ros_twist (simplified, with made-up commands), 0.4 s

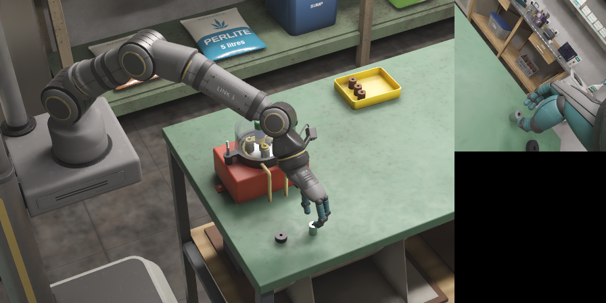R 420 -498 52, 0 0 -100, 13 -99 0, 25, tips 13 21 105, 20 58 106, 6 59 105. Base. Camera -146 -1448 1173, 29 70 -65, 91 -41 -5

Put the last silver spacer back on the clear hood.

twist: {linear: {x: 0.002, y: -0.003, z: -0.047}, angular: {x: 0.00, y: 0.00, z: 0.00}}
gripper: {position: 0.025}
thumb: {thumb_x: 0.000, thumb_y: 0.000, thumb_z: 0.000}
index: {index_x: 0.000, index_y: 0.000, index_z: 0.000}
middle: {middle_x: 0.000, middle_y: 0.000, middle_z: 0.000}
cmd_vel: {linear: {x: 0.000, y: 0.000}, angular: {z: 0.000}}
